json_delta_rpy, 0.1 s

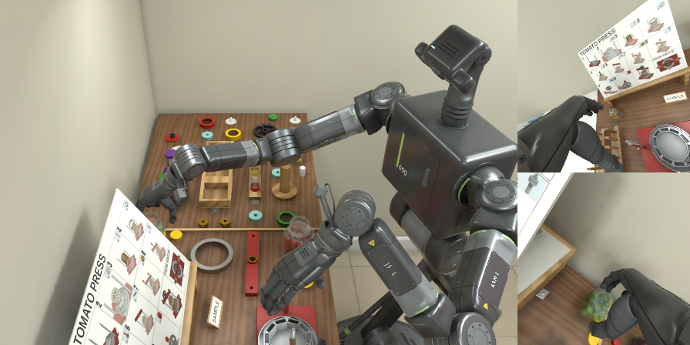R 683 -271 154, 0 0 -100, 94 -33 0, 64, tips 15 7 124, 24 86 126, 7 86 125, -10 40 67, -21 39 60. L 494 226 345, 0 0 -100, -100 0 0, 96, tips 15 12 123, 21 -106 124, 4 -106 125, -13 -107 122, -28 -104 102. Base. Camera 793 828 1191, -27 -73 -63, -94 35 0

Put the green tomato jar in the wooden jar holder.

{"right": {"position": {"x": 4.1, "y": -11.4, "z": 0.2}}}
